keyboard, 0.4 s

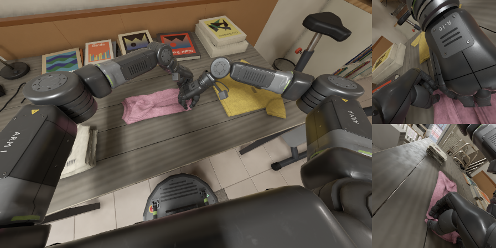R 27 483 337, -6 100 -1, -98 -6 -19, 8, tips 15 31 125, 21 55 126, 4 54 126, -13 58 121, -28 56 109. L 8 483 446, -5 100 -2, -89 -5 -45, 5, tips 15 -36 125, 21 -58 125, 4 -54 126, -13 -54 122, -28 -55 110. Base. Head -12 52. Camera 1240, 3 89 45, 100 -4 0

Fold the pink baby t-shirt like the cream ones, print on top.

R> a1 s1 x8 thumb 0 6 0 index 0 -5 -1 middle 0 -5 0 ring 0 -6 0 little 0 -5 0 L> a1 x5 thumb 0 -4 0 index 0 6 0 middle 0 6 0 ring 0 4 0 little 1 3 0
